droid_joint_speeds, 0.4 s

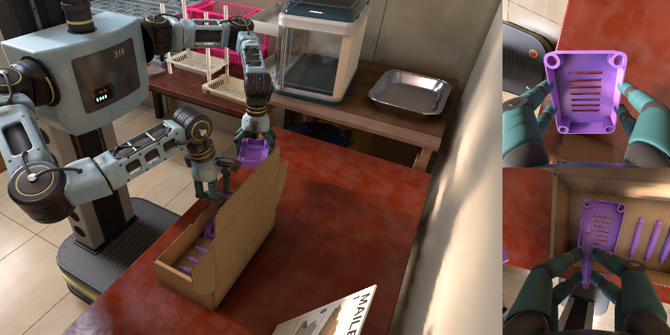R joints 68 30 -72 104 70 -88 150, 469 -38 737, 13 19 -97, 16 -97 -17, 6, tips 18 -10 131, 19 13 130, -19 11 130, -19 -11 130. L joints 82 60 -93 114 82 -82 -103, 430 229 699, 0 -1 -100, 93 38 0, 83, tips 19 49 131, 19 -50 132, -19 -50 131, -19 49 132. Torso joints 502. Base. Camera 868 -600 1352, -38 70 -61, 87 49 2

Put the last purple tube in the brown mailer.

[0.02, -0.39, -0.15, -0.75, -0.03, -0.15, -0.06, 1.00, 0.000, 0.000, 0.000, 0.000, 0.000, 0.000, 0.000, 0.000, 0.000, 0.000, 0.000, 0.000, 0.00, -0.04, 0.07, 0.00, 0.02, -0.07, 0.72, 0.39, 0.000, 0.000, 0.000, 0.000, 0.000, 0.000, 0.000, 0.000, 0.000, 0.000, 0.000, 0.000, 0.000, 0.000, 0.000, 0.000]
